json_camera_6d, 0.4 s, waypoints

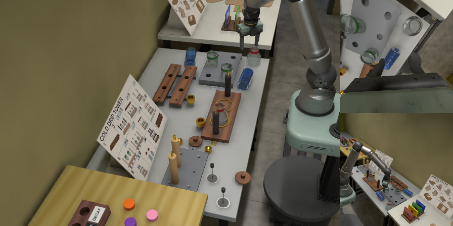R 395 -338 1859, 8 74 67, 96 -24 15, 67. Camera 1217, -8 -74 -67
{"arm": {"position": [0.395, -0.338, 1.859], "rotation": [-0.268, -0.631, 0.728, 0.960, -0.239, 0.147], "gripper": 0.067}}

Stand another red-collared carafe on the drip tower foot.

{"arm": {"position": [0.445, -0.378, 1.951], "rotation": [-0.225, -0.643, 0.732, 0.971, -0.213, 0.111], "gripper": 0.067}}
